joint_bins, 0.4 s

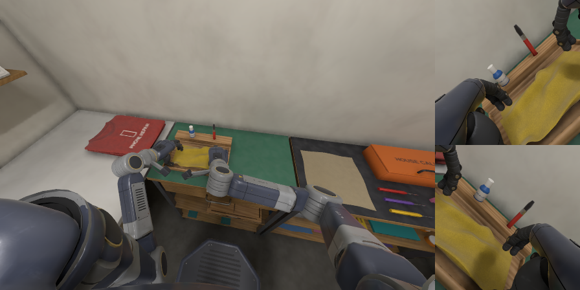R joints 6 48 -86 99 -4 -84 75, 459 95 66, 30 6 -95, 93 21 31, 61, tips 15 9 125, 24 84 126, 7 85 125, -10 41 65, -22 39 59. L joints 52 1 -24 117 35 -74 -37, 457 274 66, 30 -7 -95, -93 21 -31, 61, tips 15 -8 124, 24 -84 126, 6 -85 125, -10 -40 66, -22 -39 59. Torso joints 551. Base. Camera 108 15 608, 63 12 -77, 18 -98 0

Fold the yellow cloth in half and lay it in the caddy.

123 138 145 153 148 96 117 162 128 128 128 128 128 128 128 128 128 128 128 128 128 128 128 132 147 135 150 134 88 148 159 128 128 128 128 128 128 128 128 128 128 128 128 128 128 128 129 128 128 128
